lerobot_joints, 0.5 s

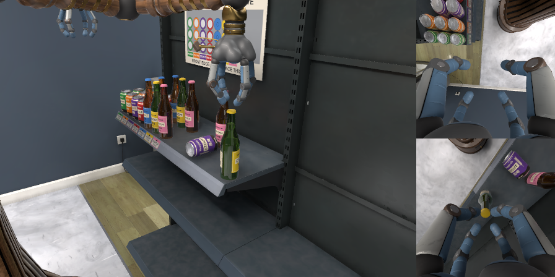R joints -35 83 88 108 -84 -94 -67, 631 -403 266, 0 0 -100, 99 -11 0, 40, tips 0 -30 179, 30 0 179, 0 30 179, -30 0 179. L joints 100 106 -83 126 107 -86 78, 439 522 403, 0 0 -100, -63 -78 0, 100, tips 0 60 179, 59 0 179, 0 -60 179, -59 0 179. Torso joints 599. Base. Camera 62 -1096 502, 53 76 -38, 82 -57 1
{"right_j1.pos": -34.6, "right_j2.pos": 83.4, "right_j3.pos": 88.2, "right_j4.pos": 108.4, "right_j5.pos": -84.1, "right_j6.pos": -93.9, "right_j7.pos": -66.9, "right_grip.pos": 20, "right_thumb_x.pos": 0.0, "right_thumb_y.pos": -29.8, "right_thumb_z.pos": 179.0, "right_index_x.pos": 29.7, "right_index_y.pos": -0.2, "right_index_z.pos": 179.0, "right_middle_x.pos": -0.1, "right_middle_y.pos": 29.7, "right_middle_z.pos": 178.6, "right_ring_x.pos": -29.6, "right_ring_y.pos": 0.1, "right_ring_z.pos": 179.0, "left_j1.pos": 99.9, "left_j2.pos": 105.8, "left_j3.pos": -83.0, "left_j4.pos": 126.3, "left_j5.pos": 106.8, "left_j6.pos": -86.0, "left_j7.pos": 77.9, "left_grip.pos": 51, "left_thumb_x.pos": 0.0, "left_thumb_y.pos": 59.6, "left_thumb_z.pos": 178.9, "left_index_x.pos": 59.5, "left_index_y.pos": -0.1, "left_index_z.pos": 179.1, "left_middle_x.pos": 0.0, "left_middle_y.pos": -59.6, "left_middle_z.pos": 178.9, "left_ring_x.pos": -59.4, "left_ring_y.pos": -0.1, "left_ring_z.pos": 178.8, "t1.pos": 599.2, "forward.pos": 0.0, "left.pos": 0.0, "turn_left.pos": 0.0}

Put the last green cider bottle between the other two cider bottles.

{"right_j1.pos": -34.6, "right_j2.pos": 82.2, "right_j3.pos": 89.3, "right_j4.pos": 108.2, "right_j5.pos": -82.8, "right_j6.pos": -93.2, "right_j7.pos": -66.7, "right_grip.pos": 20, "right_thumb_x.pos": 0.0, "right_thumb_y.pos": -29.9, "right_thumb_z.pos": 179.0, "right_index_x.pos": 29.8, "right_index_y.pos": -0.2, "right_index_z.pos": 178.9, "right_middle_x.pos": -0.1, "right_middle_y.pos": 29.5, "right_middle_z.pos": 179.5, "right_ring_x.pos": -29.6, "right_ring_y.pos": 0.1, "right_ring_z.pos": 179.4, "left_j1.pos": 99.8, "left_j2.pos": 105.8, "left_j3.pos": -83.0, "left_j4.pos": 126.3, "left_j5.pos": 106.8, "left_j6.pos": -86.0, "left_j7.pos": 78.0, "left_grip.pos": 51, "left_thumb_x.pos": 0.0, "left_thumb_y.pos": 59.0, "left_thumb_z.pos": 178.8, "left_index_x.pos": 59.1, "left_index_y.pos": -0.1, "left_index_z.pos": 179.0, "left_middle_x.pos": 0.0, "left_middle_y.pos": -59.2, "left_middle_z.pos": 178.8, "left_ring_x.pos": -59.5, "left_ring_y.pos": -0.1, "left_ring_z.pos": 178.8, "t1.pos": 599.2, "forward.pos": 0.0, "left.pos": -0.2, "turn_left.pos": 0.0}
